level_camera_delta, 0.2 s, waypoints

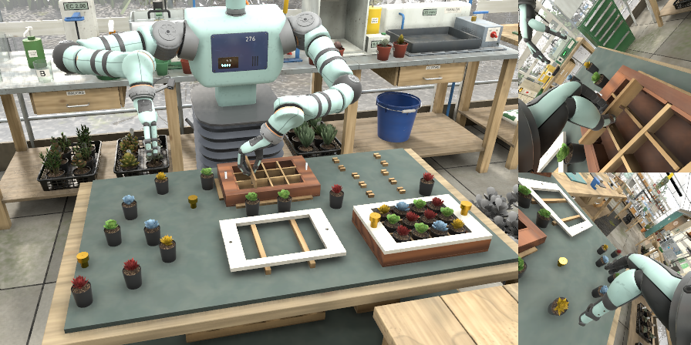R -276 524 1085, 0 100 0, 21 0 -98, 81, tips 13 -10 103, 18 89 104, 3 90 105. L -28 634 1136, -3 100 0, 99 3 12, 1, tips 14 -31 104, 17 -45 105, 4 -44 105. Base. Camera 699, 0 49 87, 100 0 0

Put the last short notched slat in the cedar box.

R500500500t500500500i500500500m500500500 L501502501499500500499t501491497i500506498m500504498 B500500500
